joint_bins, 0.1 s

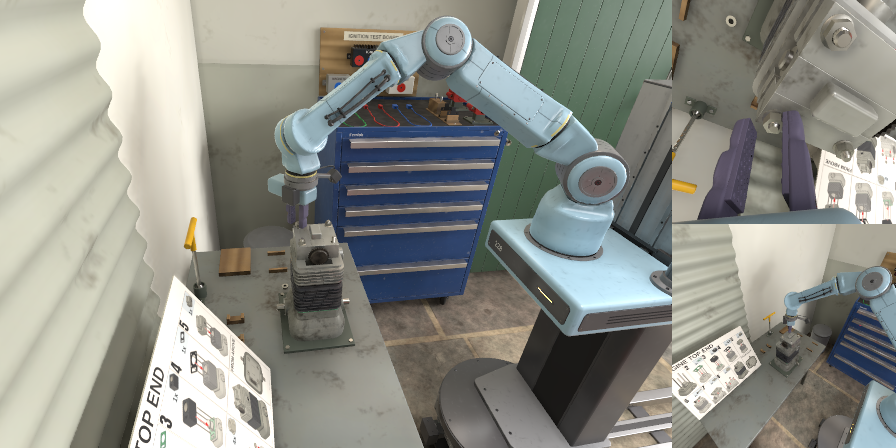R joints 27 54 35 80 164 -66 170, 663 -78 253, 0 1 -100, -69 72 0, 21. Torso joints 574. Camera 746 663 691, -18 -84 -51, -98 18 5

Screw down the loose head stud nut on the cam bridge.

128 128 129 128 127 128 126 96 128
